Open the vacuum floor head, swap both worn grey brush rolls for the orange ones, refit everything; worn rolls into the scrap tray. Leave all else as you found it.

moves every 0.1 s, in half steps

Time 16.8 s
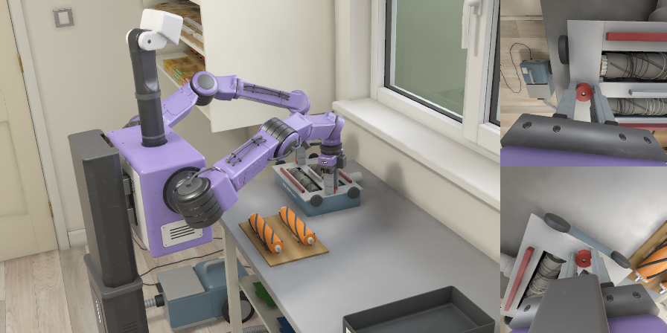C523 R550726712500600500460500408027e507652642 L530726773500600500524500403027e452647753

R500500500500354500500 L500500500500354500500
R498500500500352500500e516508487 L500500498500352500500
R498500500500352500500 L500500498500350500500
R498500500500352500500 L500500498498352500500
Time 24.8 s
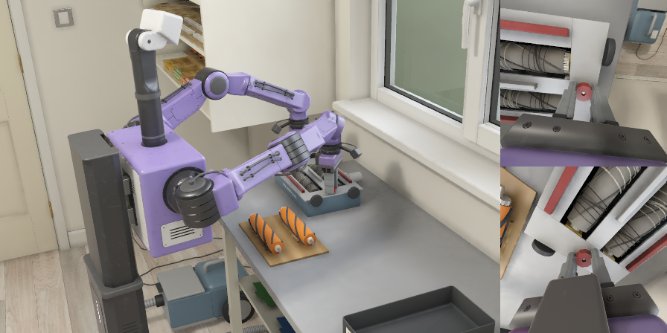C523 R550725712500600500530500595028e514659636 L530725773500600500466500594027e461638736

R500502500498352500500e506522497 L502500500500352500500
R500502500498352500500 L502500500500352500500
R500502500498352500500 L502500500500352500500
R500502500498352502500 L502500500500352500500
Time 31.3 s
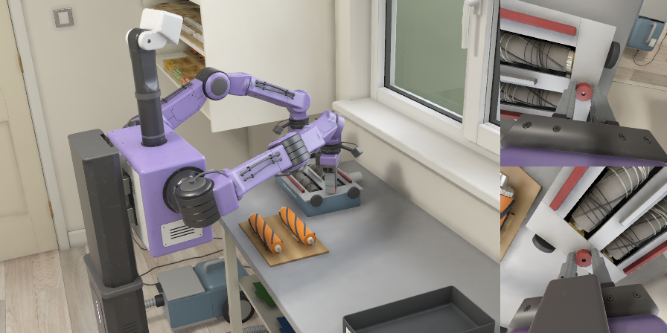C523 R550725712501600500521500598028e514660636 L530725773500600500456500590028e462638734

R498502500500350502500e507518495 L502500500500352500500
R498502500498352502500 L502500500500352500500
R498502500498352500500 L502500500500352500500
R500502498498352500500e506520497 L502500500500352498500
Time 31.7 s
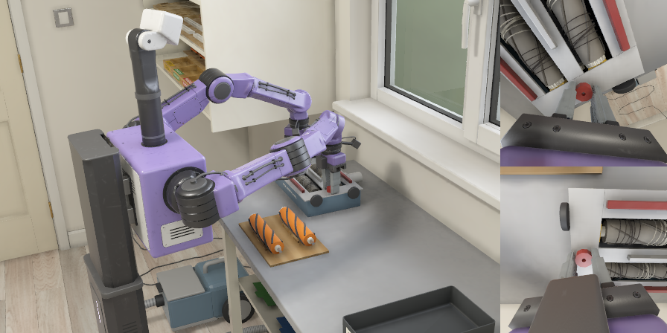C523 R550725712500600500450500587028e515662636 L530725773500600500407500538028e465639730

R500502498500352500500 L502500500500352500500
R500502498500358500500 L502500500500360500500
R500502498500398500500 L502500500500398500500
R500502500498442500500
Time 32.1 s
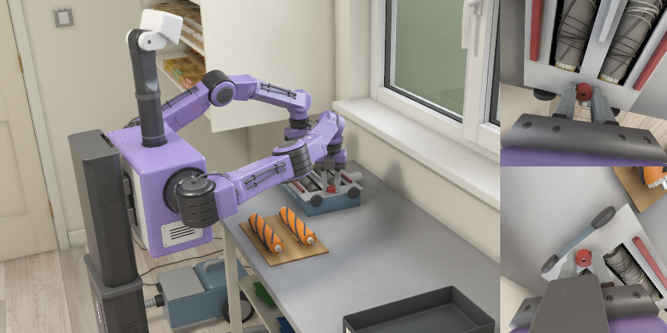C523 R550725712500600500401500516028e516665635 L530725773500600500412500452028e466640727

hold
hold
hold
hold
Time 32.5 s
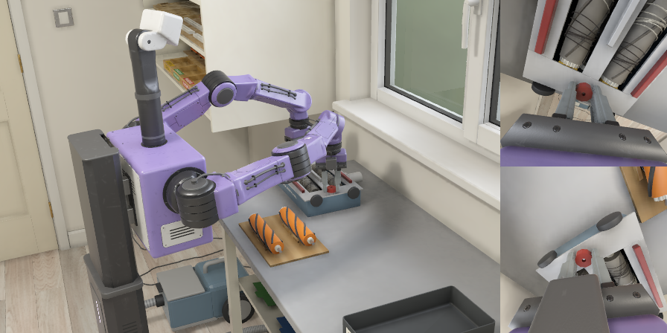C523 R550725712500600500400500507028e516665636 L530725773500600500417500445028e467640727

R500502498500506500510 L500500500500506500510
R500500498500518500500 L500500500500518500500
R500500498500558500500 L500500500500556500500
R500498500500598500500e498496498 L500500500500596500500
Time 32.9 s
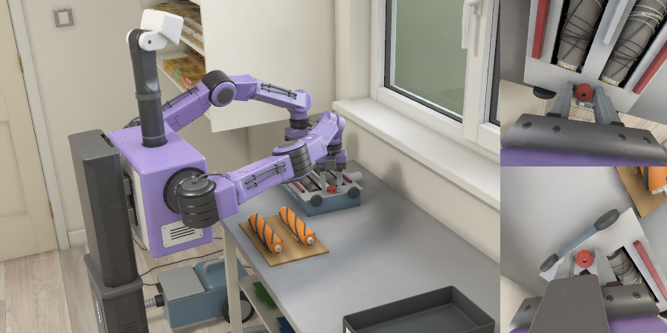C523 R550725712500600500403500523038e516665635 L530725773500600500409500459038e466640727

R498498500500628500500 L500498500500628500500
R498500500500642500500 L500498500500642500500
R500500500500644500500 L500498500500644500500
R500500500500646498500 L500500500500646500500
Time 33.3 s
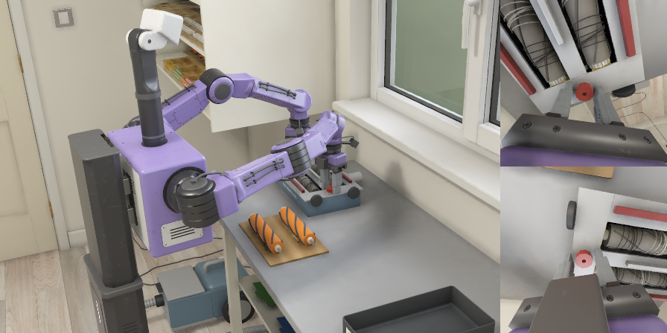C523 R550725712500600499439500579038e515663636 L530725773500600500403500525038e465639731

R500498500502646498500 L498500498500646500500
R500500500500646498500e494488503 L498500500500646500500
R500498500502646500500 L500500498500646500500
R500500500500646500500 L500500500500646500500
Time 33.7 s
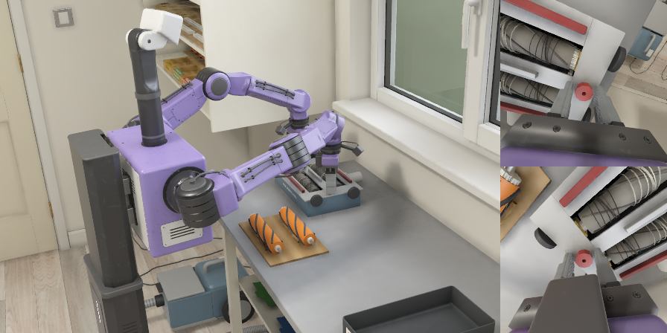C523 R550725712500600500526500596038e515660636 L530725773500600500462500592038e462638735

R500500500500646500500 L500500500500646500500
R500500500500646500500 L500500500500646500500
R500498500500646500500 L500500500500644500500
R500498498500646500500e493486503 L500500500500644500500
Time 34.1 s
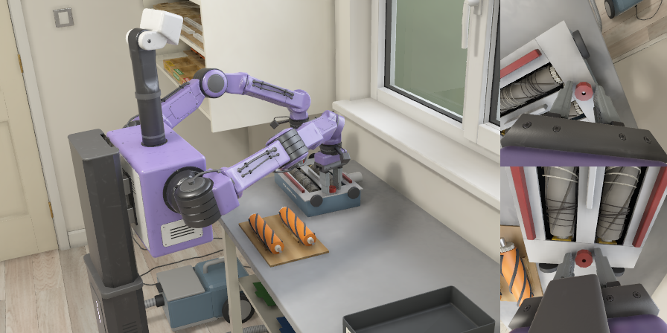C523 R550725712500600500589500546038e513657638 L530725773500600500542500591038e459639740

R500500498500646500500 L500500500500644500500
R500500500500646500500 L500500500500646500500
R500500500500646498500 L500498500500646500500
R500500500500646498500 L500498500500646500500
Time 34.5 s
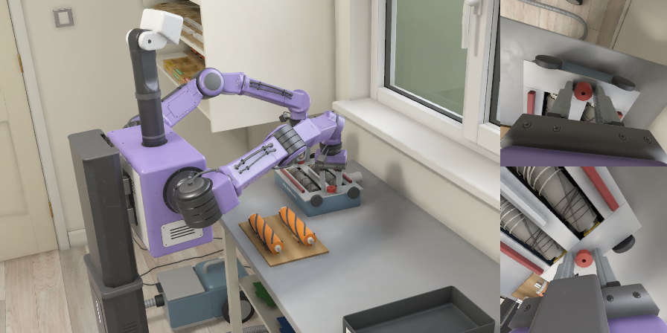C523 R550725712500600500594500466038e511655639 L530725773500600500595500531038e457641744

R500498500500644498500e491490504 L498500500500646500500
R500498498502646500500 L500500500500646500500
R500498500502646500500 L500500500500646500500
R500500500502646500500 L500498500500646498500
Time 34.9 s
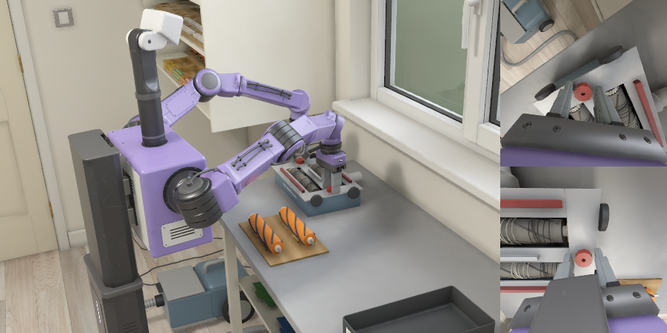C523 R550725712500600500549500413038e510653640 L530725773500600500592500461038e454643749

R500500500500646500500 L500500500500644498500
R500500500500646500500 L498500500500644500500
R500498500500646500500 L500500498500644500500
R500500500500638500500 L500500498500640500500
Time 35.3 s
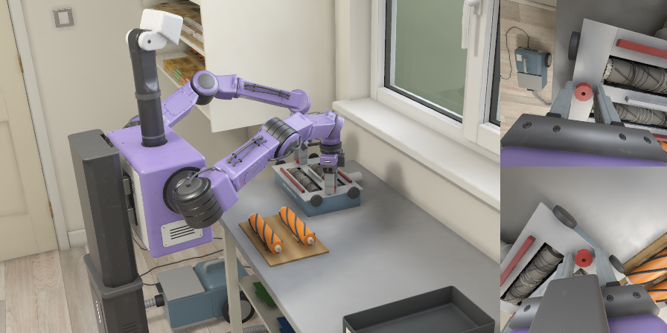C523 R550725712500600499460500409038e507652642 L530725773500600500525500403038e452646752

R500500500500606500500 L500500500500606500500
R500500500500566500486 L500500500500566500486
hold
R500500498500498500500 L500500500500500500500
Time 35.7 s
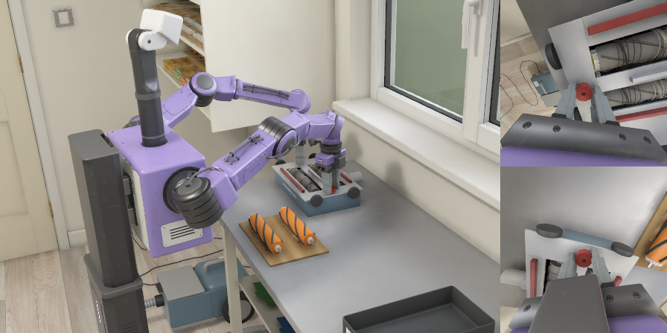C523 R550725712500600500428499431029e506651643 L530725773500600500486500401029e451648754

R500500498500452500500e510502490 L500500500500454500500
R500500498500406500493 L500500500500406500493
R500500498500370500504 L500500500500370500504
R500500500500356500500 L500500500500356500500
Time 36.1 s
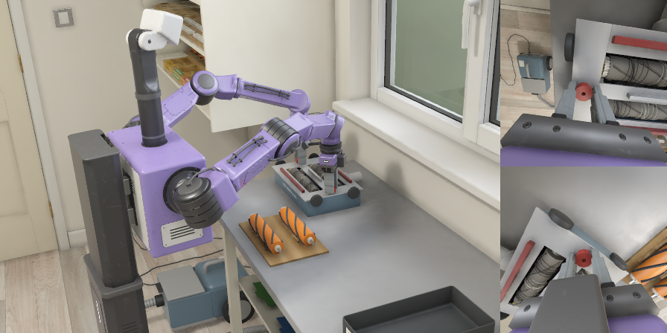C523 R550725712500600500460500408029e507652642 L530725773500600500526500403028e452646753

R500500500500352500500 L500500500500352500500
R500500500500352502500 L500500498500352500500
R500500500500352502500 L500500498500352500500
R500500500500350502500 L500500498500352500500
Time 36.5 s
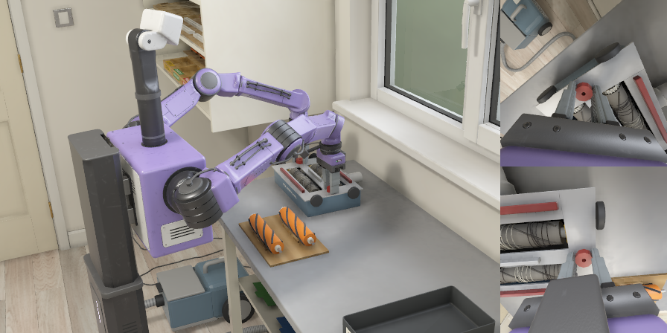C523 R550725712500600500551500414029e509653640 L530725773500600500593500463028e454643749

R500500500500352500500e518516488 L502500498500352500500
R500500500500352500500 L502500498500352500500
R500500500500352500500 L502500498500352500500
R500500500500352500500 L502500498500352500500
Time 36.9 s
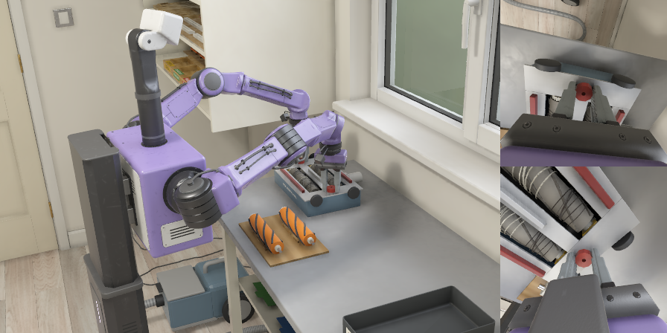C523 R550725712500600500598500480029e512655638 L530725773500600500590500544028e457640744

R500500500498352500500 L502500498500352500500
R500500500498352500500 L502500498500352500500
R500500500498352500500 L502502498500352500500
R498500500500350502500e511518494 L502502498500352500500
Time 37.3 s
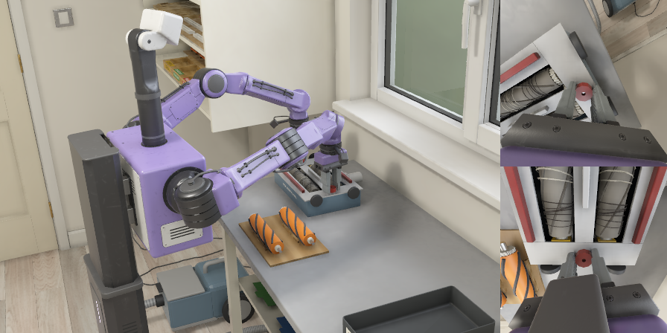C523 R550725712501600500581500559029e513657637 L530725773500600500527500596028e460639739

R498500500500350502500 L502502498500352500500
R498500500498352502500 L502502500500352500500
R498500500498352502500 L502502500500352500500
R498502500498352500500e507524497 L502502500500352500500
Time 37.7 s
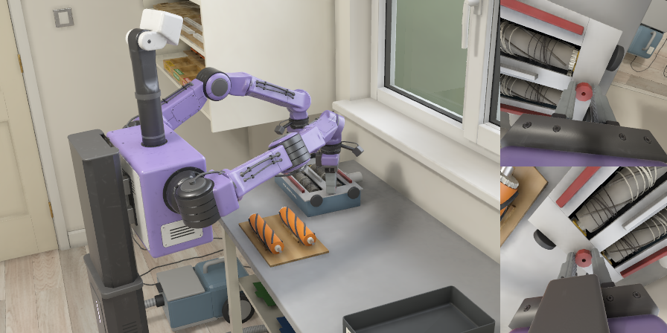C523 R550725712500600500521500598029e514660636 L530725773500600500456500590028e462638734

R498502500498352500500 L502502500500352500500
R498502500498352500500 L502502500500352500500
R498502498498352502500 L502502500500352500500
R498502498498350502500 L502502500500352500500
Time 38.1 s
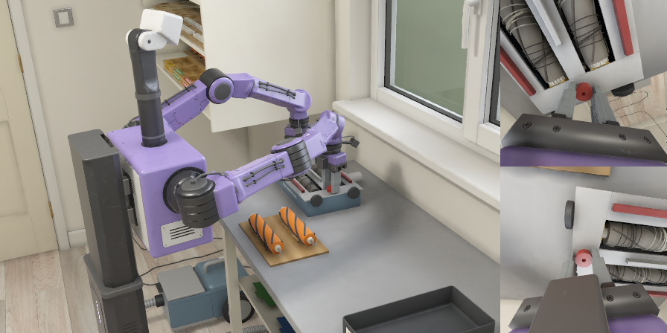C523 R550725712501600500442500581029e516663636 L530725773500600500404500528028e465639730

R498502498498350500500 L502502500500352500500
R498502498498358500500 L502502500500360500500
R500502498498398500500e502516500 L502502500500398500500
R500502498498444500500
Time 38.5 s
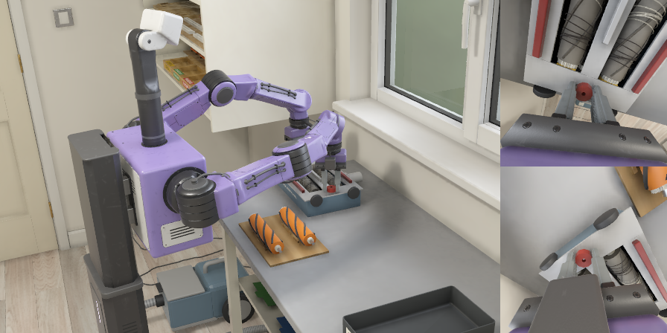C523 R550725712500600500401500512029e516664635 L530725773500600500414500448028e466640727

L500502500500480500500
hold
hold
hold
R500500498500506500510 L500502500500506500510
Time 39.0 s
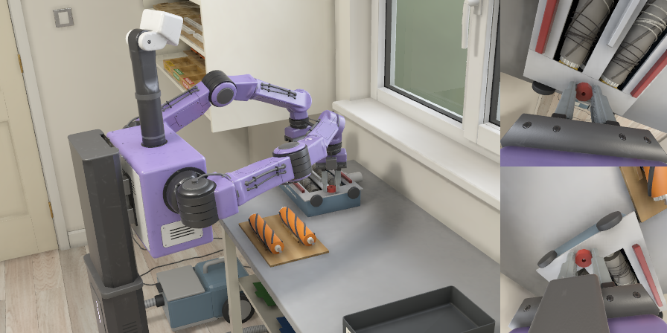C523 R550725712500600500400500507029e516666635 L530725773500600500417500444028e467640726

R500500498500518500509 L500500500500518500500
R500500500500556500500 L500500500500558500500
R500500500500598500500 L500498500500598500500
R498498500500630500500 L500498500500630500500
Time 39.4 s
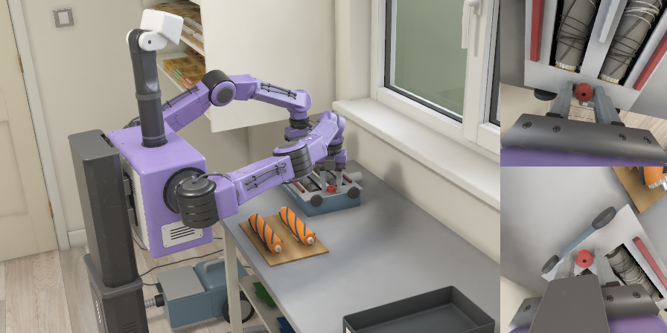C523 R550725712500600500405500531038e516664635 L530725773500600500406500467038e466640728

R498500500500642500500e496486503 L500498500500642500500
R500498500500644500500 L500500500500644500500
R500500500500646500500 L500500498500646500500
R500500498500646500500 L500500498500646500500
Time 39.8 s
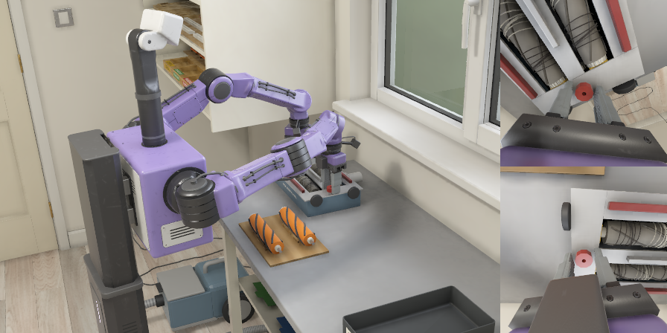C523 R550725712500600500456500590038e515662636 L530725773500600500410500544038e464639731

R500500500500646500500e495488505 L500500500500646500500
R500500498500646500500 L500500500500646500500
R500498500500646500500 L500500500500646500500
R500498500500646500500 L500500500500646500500
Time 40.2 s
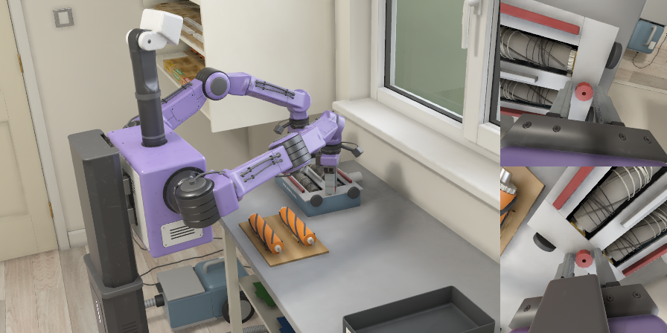C523 R550725712500600500536500593038e515659636 L530725773500600500472500596038e461639736

R500500500500646500500 L500500500500646500500
R500500500500646500500e491488508 L500500500500646500500
R500500498500646500500 L500500500500646500500
R500500500500646500500 L500500500500646500500
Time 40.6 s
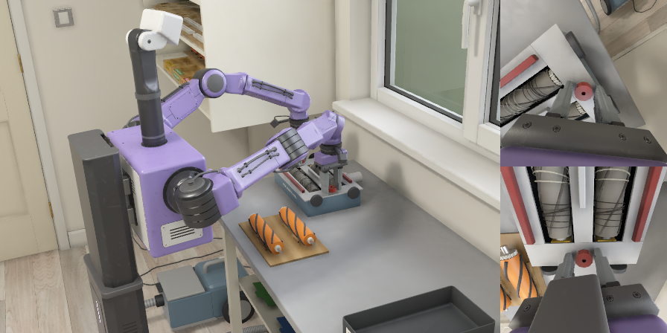C523 R550725712500600500593500537038e513657637 L530725773500600500551500586038e459639741

R500498500500646500500 L500498500500646500500
R500500500500646500500 L500498500500644500500
R500498500500646500500e491490506 L498498500500644500500
R500500500500646500500 L500500500500646500500
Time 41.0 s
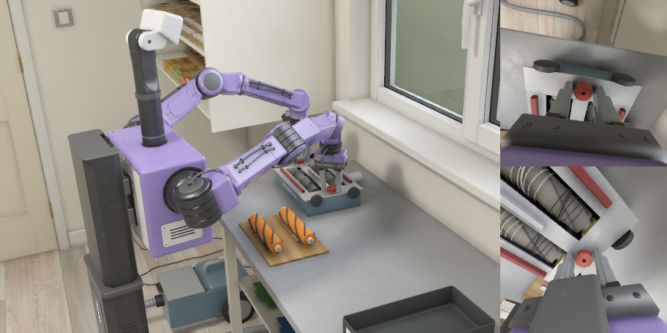C523 R550725712500600500594500466038e511654639 L530725773500600500595500531038e456641745

R500500498500646500500 L500500498500646500500
R500500500500646500500 L500500500500646500500
R500498500500646500500 L500500500500646498500
R500498500500646500500 L500500500500646498500
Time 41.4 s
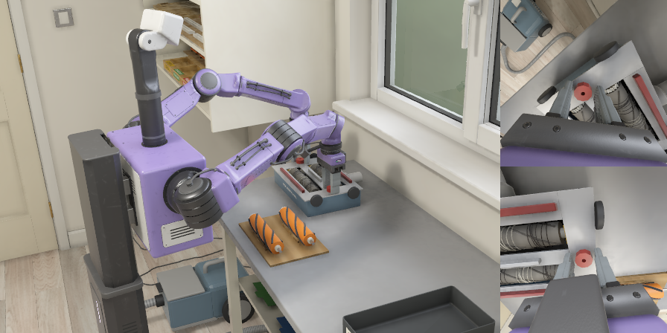C523 R550725712500600500539500408038e509653641 L530725773500600500587500451038e454644750

R500498500500640498500e489490504 L500500500500640500500
R500500500500606498500 L500500500500606500500
R500500498500566500486 L500500500500566500485
hold
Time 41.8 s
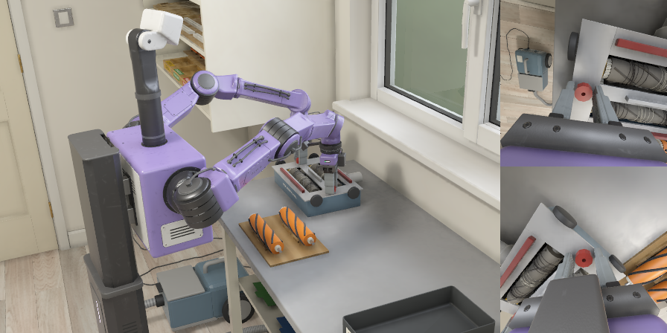C523 R550725712500600499465500406038e508652642 L530725773500600500530500404027e452646753

R500500500500500500500 L500500498500498500500
R500500500500452500500 L500500498500452500500
R500500500500406500500 L500500498500406500496
R500500500500370500496 L500500498500370500500
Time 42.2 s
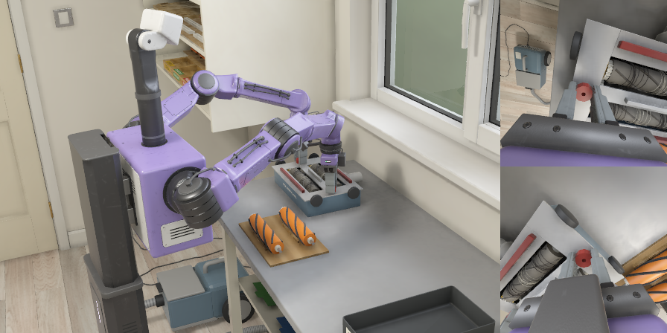C523 R550725712500600500481500402027e508652641 L530725773500600500545500411027e453646752

R500500500500356500500 L500500498500356500500
R500500500500352502500 L500500498500352500500
R500500500500352502500 L500500498500352500500
R500500500500352502500e516518489 L500500498500352500500
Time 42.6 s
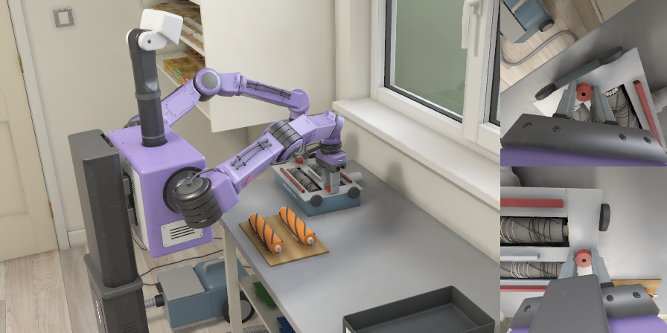C523 R550725712500600500559500419027e510653640 L530725773500600500596500472027e455642748

R500500500500352500500 L502500498500352500500
R500500500500350500500 L502500498500350500500
R500500500498350500500 L502500498500350500500
R500500500498350500500 L502500498500350500500
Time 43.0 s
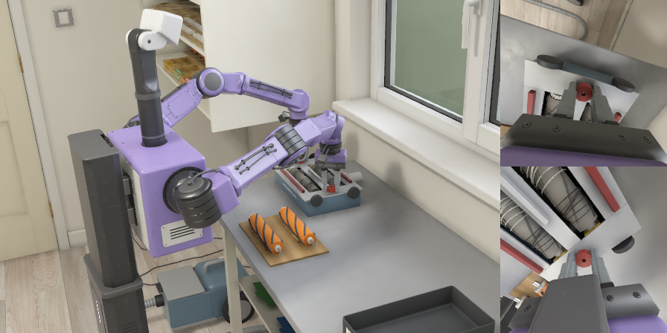C523 R550725712500600500599500489027e512655638 L530725773500600500585500553027e457640743

R500500500498352500500 L502500498500352500500
R500500500500352500500e513518493 L502500498500352500500
R500500500500352500500 L502500498500352500500
R500500500500352502500 L502500498500352498500
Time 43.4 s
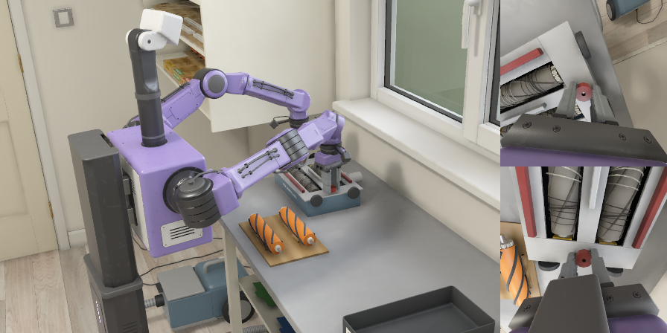C523 R550725712500600500575500567027e514658637 L530725773500600500518500598027e460639738

R500500500500352502500 L502500500500352498500
R500500500498350500500 L502500500500350500500
R500500500498350500500e505520495 L502500500500350500500
R500502500498350500500 L502500500500350500500
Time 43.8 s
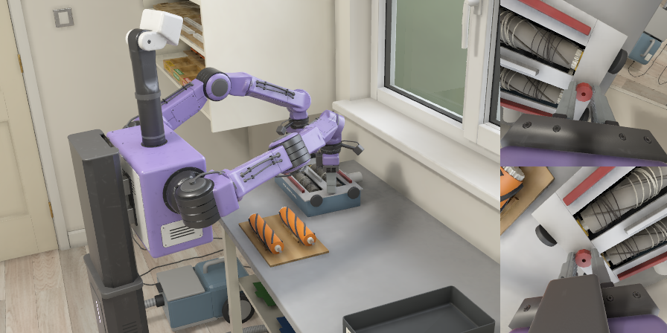C523 R550725712500600500500500600027e515660636 L530725773500600500439500579027e463639733

R500502500498352500500 L502500500500352500500
R500502500500352502500 L502500500500352500500
R500502498500352502500 L500500500500352500500
R500502500500352502500e505518493 L500500500500352500500
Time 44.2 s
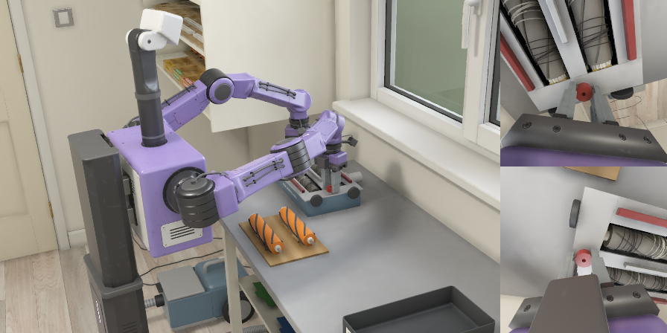C523 R550725712500600500426500567027e515663636 L530725773500600500400500508027e465639729

R500500500500360500500 L500500500500358500500
R500498500500398500500 L500496500500398500500
R498494500500442500500 L500492500
R498488500 L500488500500480500500
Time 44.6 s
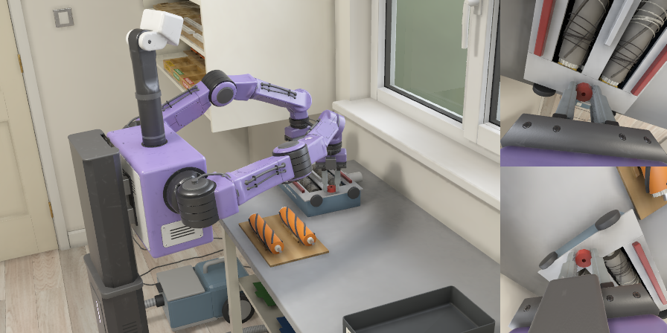C523 R550725712500600500400500510027e516665635 L530724773500600500416500446027e466640727

R498486500 L500486500
R500488498
L500494500
hold
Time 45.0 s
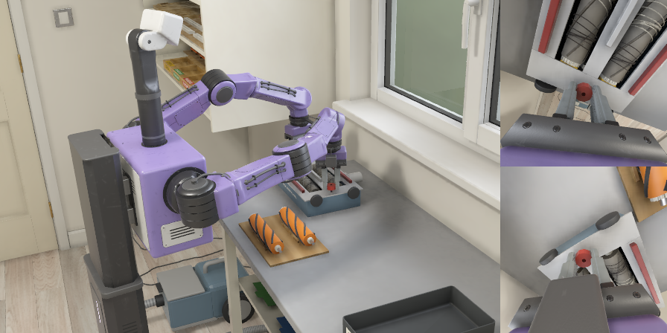C523 R550723712500600500400500507027e516664635 L530723773500600500417500444027e466639726

hold
R506476487500506500500 L502476487500506500500
R512456467500516500500 L504456469500516500500
R525452428500536500500e544464422 L511454431500538500500
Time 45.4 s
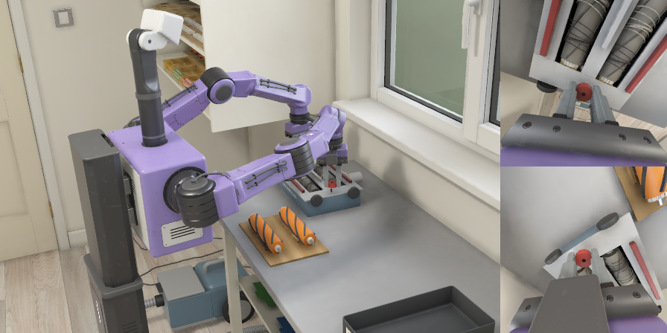C523 R551719709500600500401500512027e517662633 L531719770500600500414500448027e466637725

R536468391500554500500e556466388 L514468393500558500500
R545486363500568500500e558468365 L519486366500574500500
R552498354500574502500e547472361 L524496357500580500500e490460445
R551500352500574502500e533474363 L522500357500582500500e487466462
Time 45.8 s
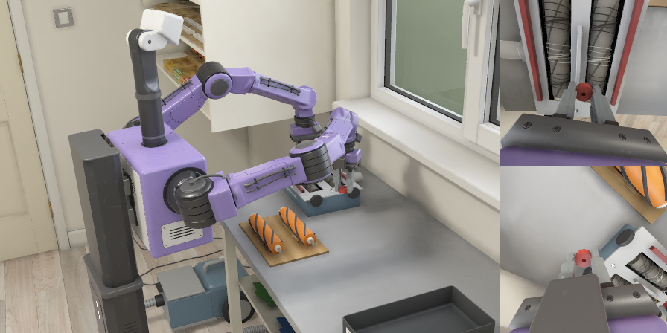C523 R557716691501600500409501542027e526656613 L533716753500600500402500480027e464630716

R550500354498574502500e520478370 L522500357500582500500e485472476
R550500354498574500500e511480376 L522498357498580500500e489482484
R550500354498574500500e502482382 L523498355498580500500e495490483
R551500352498574500500e494486385 L523498355498580500500e499496486
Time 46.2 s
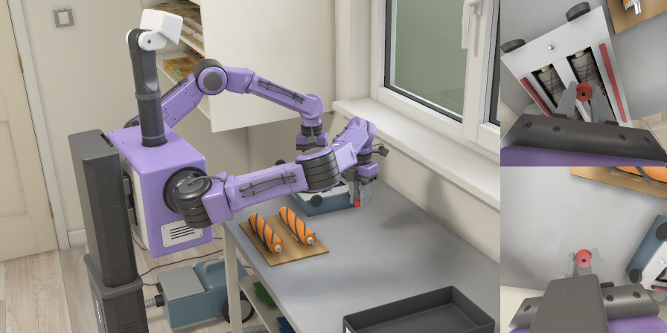C523 R566716665501600500438500578027e529653592 L537716726500600500405500531027e463627712

R549502352500574502500e489490390 L523500355500582500500e504504489
R550508354500578500500e484496397 L522500357500580500500e510512490
R547522361500578500500e482504408 L522502357498580500500e516522489
R539556387498562500500e487522431 L522512361498584500500e524534489
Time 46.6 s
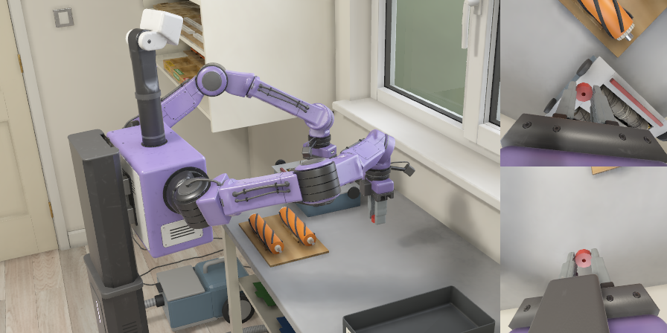C523 R573717644500600500471500596027e527652575 L541716706500600500425499566027e464628710

R529592417498538500500 L522530368498584500500e531548492
R516612454 L517566399500562500500e536564499
R508612480 L512598433500534498500e537572503
R501588496500502500500 L506610466e532570508
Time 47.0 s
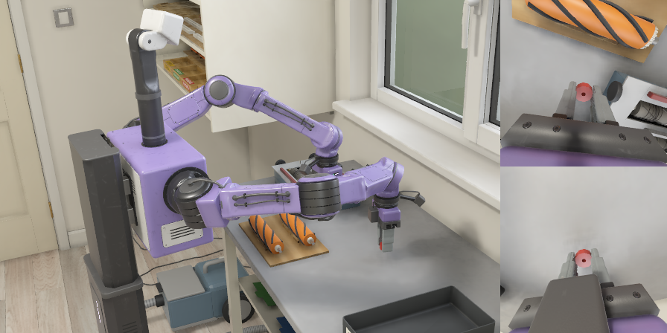C523 R577733633500600500488500599027e527658570 L544725687499600501455499589027e470637709

R500564500 L501602485498502498500e525564514
R498534500 L499578496e519550513
L498558500
L500532502
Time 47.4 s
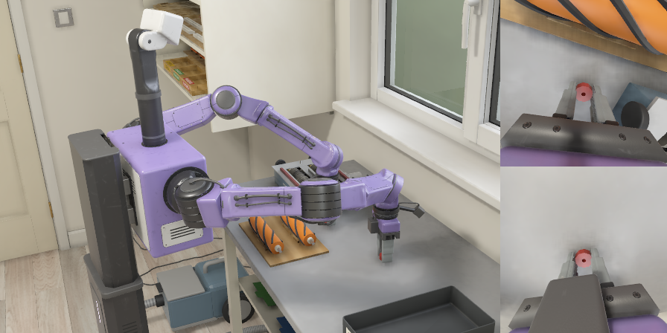C523 R577741633500600500488500599027e527662571 L544740686500600500456500590027e473647710

L498516502
hold
hold
hold
hold
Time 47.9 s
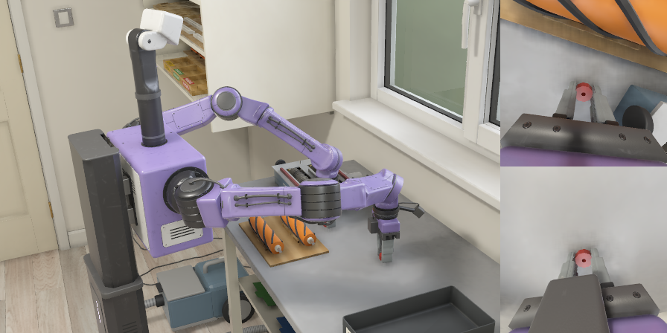C523 R577741633500600500488500599027e527662570 L544741686500600500456500590027e474647710

R500500500500500500513 L500500500500500500513
hold
hold
hold
R500484500 L500484500
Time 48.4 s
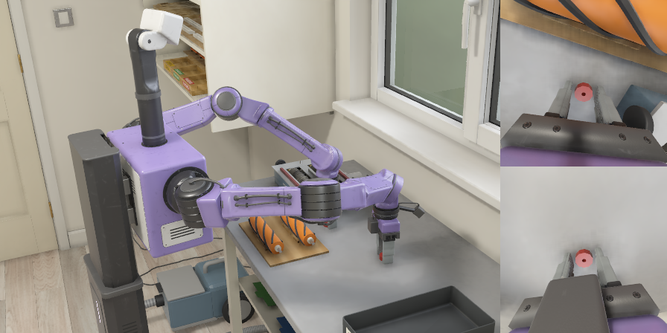C523 R577741633500600500488500599040e527662570 L544741686500600500456500590040e474648710

R500458502 L500458500
R498422500 L500424502
R491392498 L498394509
R480380492500512500500 L497384525500514500500
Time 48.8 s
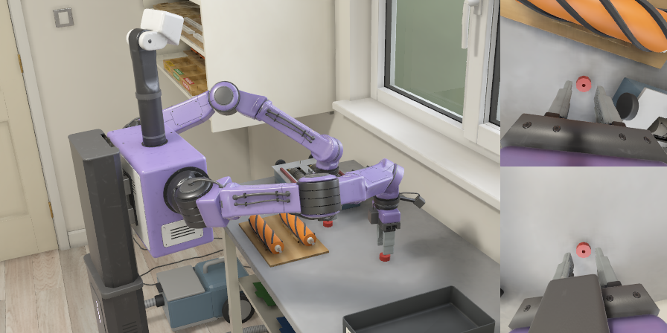C523 R577731633500600500488500599040e526657569 L544732686500600500456500590040e472642711

R469388486500534500500 L495394548500536500500
R458410482500562500500e474458462 L494418576500566500500e472472566
R451432479500590500500e472462459 L493448601500592500500e473492584
R445448476500608500500e469466457 L492470618500608500490e474510597
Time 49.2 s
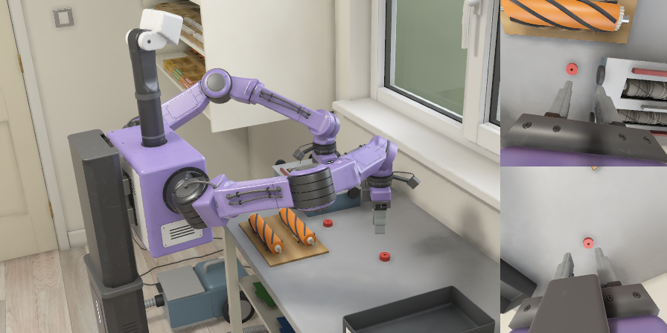C523 R571715631501600500515500599040e522650563 L543717696500600500484500599040e467636720

R440458473498618502500e465466456 L492486630500616500500e474520597
R435464468498620502500 L491492634502618500500e473528595
R432468466498620502500 L489494636502618500500
R435472470500610502500 L489494634502618500500
